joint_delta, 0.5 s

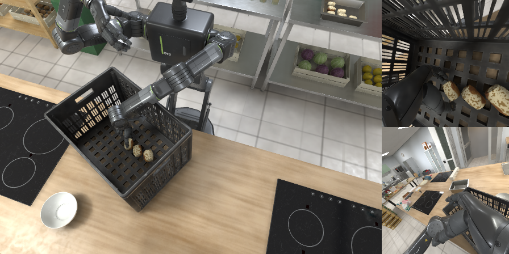R joints 104 32 -31 102 100 -90 92, 324 -48 594, -22 83 -52, 97 22 -5, 96, tips 15 -12 123, 21 106 124, 4 106 125, -13 107 122, -28 104 102. L joints 105 -18 -136 55 -34 58 72, 489 -112 51, 49 12 -87, 78 38 49, 65, tips 15 -6 124, 24 -86 125, 7 -86 125, -10 -41 64, -21 -39 58. Torso joints 382. Camera 892 339 1134, -46 -14 -87, -31 95 1

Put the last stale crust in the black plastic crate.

L565554565504536583469499t500500500i500500500m500500500r500501502l500500501
